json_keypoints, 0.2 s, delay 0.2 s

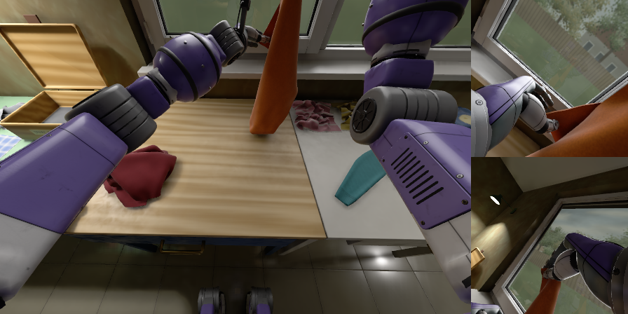R 721 -123 1311, 58 64 -50, 34 37 86, 0, tips 13 39 125, 20 51 126, 4 53 127, -12 45 120. L 788 -87 1124, 49 -83 -26, -86 -51 0, 32, tips 15 -24 125, 21 -70 125, 4 -71 126, -13 -70 122. Base. Head 0 53. Camera 164 0 1295, 61 0 -79, 0 -100 0
{"right": {"points": [651.3, -199.8, 1371.6, 717.9, -126.8, 1302.7, 724.6, -119.4, 1320.0], "thumb": [13.0, 39.3, 125.5], "index": [20.2, 50.5, 125.5], "middle": [3.9, 52.6, 126.6], "ring": [-12.4, 44.8, 120.1]}, "left": {"points": [728.8, 13.1, 1154.4, 765.5, -99.9, 1123.7, 809.9, -73.6, 1123.5], "thumb": [15.3, -23.7, 124.8], "index": [21.1, -70.0, 125.3], "middle": [4.2, -70.5, 125.6], "ring": [-12.8, -70.4, 121.7]}, "base": [0.0, 0.0, 0.000], "head": [0.000, 0.919]}

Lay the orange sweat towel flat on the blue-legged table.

{"right": {"points": [651.3, -200.1, 1371.7, 717.7, -127.1, 1302.7, 724.6, -119.5, 1320.3], "thumb": [16.4, 62.3, 116.9], "index": [19.5, 39.2, 120.9], "middle": [4.7, 45.2, 123.1]}, "left": {"points": [730.0, -3.0, 1152.5, 767.0, -115.9, 1121.8, 811.4, -89.5, 1121.5], "thumb": [15.1, -24.1, 124.7], "index": [21.1, -70.1, 125.3], "middle": [4.4, -70.6, 125.6], "ring": [-12.8, -70.1, 121.4]}, "base": [0.0, 0.1, 0.000]}
